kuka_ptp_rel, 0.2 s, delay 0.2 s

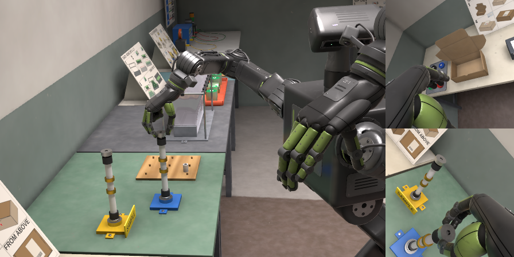R joints 139 80 -119 126 81 -77 50, 409 -323 247, -1 1 -100, 100 -6 -1, 24, tips 16 28 124, 24 66 125, 6 67 125, -10 42 56, -22 42 51. L joints 26 116 14 93 116 -90 9, 327 462 457, 0 0 -100, -100 0 0, 96, tips 15 12 123, 21 -106 124, 4 -106 125, -13 -107 122, -28 -104 102. Torso joints 352. Base. Camera 658 1010 757, -24 -91 -35, -96 27 -5

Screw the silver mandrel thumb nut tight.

R: PTP_REL {A1 -0.68, A2 -2.37, A3 0.20, A4 -0.36, A5 -0.06, A6 -3.01, A7 6.56}
R: GRIP(8.9)
